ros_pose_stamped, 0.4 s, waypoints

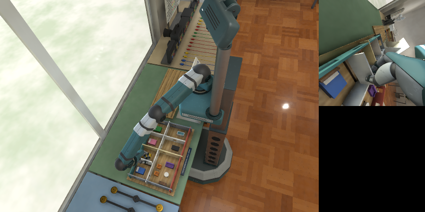R 290 454 875, -46 -2 -89, 6 -100 -1, 0, tips 15 39 124, 21 55 126, 5 55 125. Base. Camera -114 826 2203, 29 -50 -82, -93 -34 -12
pose: {position: {x: 0.2897, y: 0.4535, z: 0.8749}, orientation: {x: 0.972, y: 0.032, z: -0.235, w: 0.001}}
gripper: {position: 0.0003}
thumb: {thumb_x: 0.0154, thumb_y: 0.0394, thumb_z: 0.1241}
index: {index_x: 0.0210, index_y: 0.0547, index_z: 0.1259}
middle: {middle_x: 0.0046, middle_y: 0.0546, middle_z: 0.1248}
base: {forward: 0.0000, left: 0.0000, turn_left: 0.000}

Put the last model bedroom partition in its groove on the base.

pose: {position: {x: 0.2898, y: 0.4536, z: 0.8683}, orientation: {x: 0.971, y: 0.031, z: -0.235, w: 0.000}}
gripper: {position: 0.0000}
thumb: {thumb_x: 0.0187, thumb_y: 0.0617, thumb_z: 0.1143}
index: {index_x: 0.0204, index_y: 0.0410, index_z: 0.1203}
middle: {middle_x: 0.0042, middle_y: 0.0474, middle_z: 0.1213}
base: {forward: -0.0001, left: 0.0000, turn_left: 0.001}
